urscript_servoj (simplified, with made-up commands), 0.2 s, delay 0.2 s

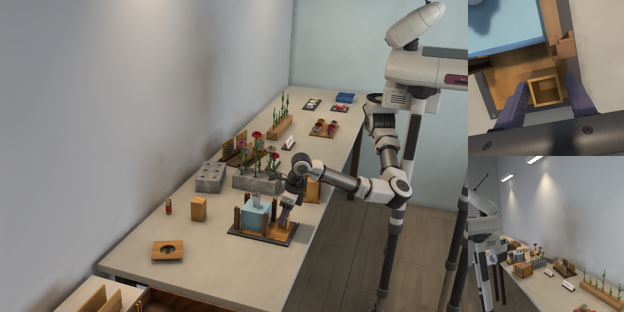R joints -114 65 72 102 108 99 18, 495 463 846, 21 0 -98, 0 -100 0, 47. Torso joints 609. Base. Camera 135 1923 1742, 33 -86 -40, -93 -36 2
servoj([-1.9858, 1.1402, 1.2646, 1.7842, 1.8861, 1.7314, 0.3225])
rq_move(146)
set_torso([0.609])
set_base([0.000, 0.000, 0.0000])

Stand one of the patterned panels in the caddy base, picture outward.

servoj([-1.9896, 1.2981, 1.2573, 1.8108, 1.7233, 1.7253, 0.2726])
set_base([0.000, 0.000, -0.0003])
